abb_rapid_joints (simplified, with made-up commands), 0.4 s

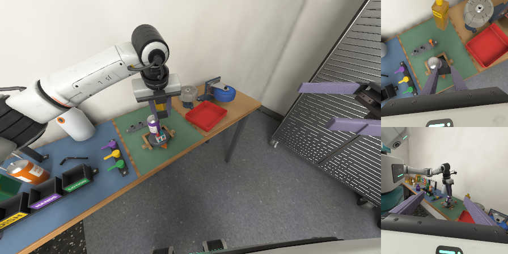R joints -2 49 44 107 -44 92 -48, 353 -320 317, 30 95 -7, 95 -30 0, 128. L joints 86 15 -72 89 -114 104 79, 544 56 167, 34 7 -94, 20 -98 0, 38. Torso joints 311. Camera 150 -9 482, 70 -8 -71, -12 -99 0
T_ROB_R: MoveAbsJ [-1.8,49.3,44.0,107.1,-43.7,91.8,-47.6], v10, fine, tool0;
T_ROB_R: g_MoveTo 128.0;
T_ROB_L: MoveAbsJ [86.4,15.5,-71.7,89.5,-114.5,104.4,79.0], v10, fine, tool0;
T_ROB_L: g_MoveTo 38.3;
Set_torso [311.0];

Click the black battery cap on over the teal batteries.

T_ROB_R: MoveAbsJ [-1.7,49.2,44.0,107.2,-43.7,91.9,-47.5], v10, fine, tool0;
T_ROB_L: MoveAbsJ [87.7,17.9,-82.8,91.2,-112.1,100.4,99.7], v150, fine, tool0;
T_ROB_L: g_MoveTo 26.9;
